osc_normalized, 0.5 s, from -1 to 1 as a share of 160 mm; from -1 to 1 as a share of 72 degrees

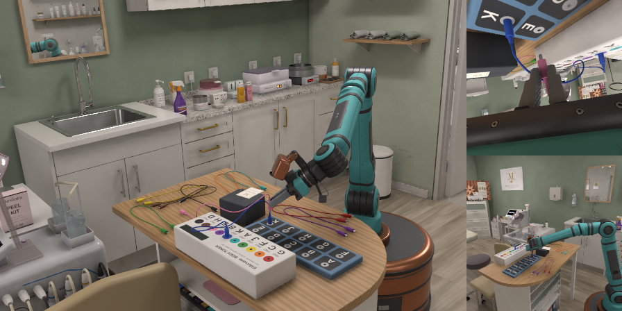R 827 132 116, 57 -58 -58, 71 70 0, 12. Base. Camera 1858 1048 740, -65 -69 -32, -71 70 -6

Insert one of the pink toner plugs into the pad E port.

[0.160, -0.163, -0.285, 0.000, 0.000, 0.000, 1.00, 0.000, 0.000, 0.000]
